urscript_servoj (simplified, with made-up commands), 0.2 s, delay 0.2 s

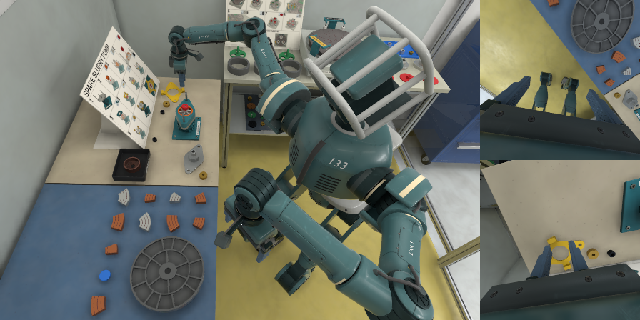R joints 59 119 -80 76 -71 78 -9, 136 -723 75, -1 1 -100, 57 82 1, 33. L joints 111 23 -83 95 -69 103 -104, 413 56 247, 0 0 -100, 0 -100 0, 110. Torso joints 299. Base. Camera 627 235 889, -42 -45 -79, -79 61 8
right: servoj([1.0308, 2.0773, -1.3980, 1.3304, -1.2382, 1.3548, -0.1581])
right: rq_move(178)
left: servoj([1.9405, 0.4051, -1.4511, 1.6601, -1.2004, 1.7933, -1.8222])
left: rq_move(0)
set_torso([0.299])
set_base([0.000, 0.000, 0.0000])

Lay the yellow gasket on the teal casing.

right: servoj([1.1112, 2.0087, -1.5480, 1.2211, -1.2493, 1.2814, -0.4548])
left: servoj([1.9406, 0.4045, -1.4516, 1.6591, -1.2003, 1.7940, -1.8226])
set_base([0.000, 0.000, -0.0003])
